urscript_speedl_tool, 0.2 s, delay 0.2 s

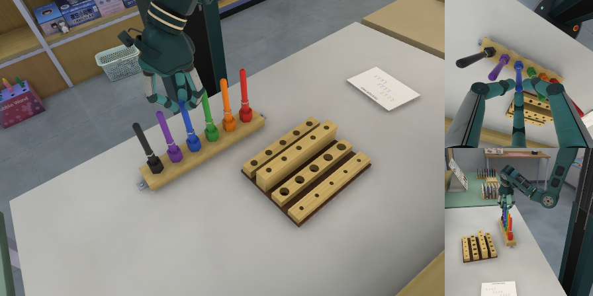R -125 375 439, 0 100 1, 86 -1 51, 15, tips 0 -16 151, 14 8 151, -14 8 151. Camera 546, -9 77 64, 99 11 0

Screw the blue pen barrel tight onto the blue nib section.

speedl(in_tool([-0.001, -0.004, 0.000, 0.00, -0.02, -1.12]), a=5)
rq_move(232)
set_thumb([0.000, 0.018, 0.004])
set_index([-0.018, -0.011, 0.004])
set_middle([0.014, -0.006, 0.003])
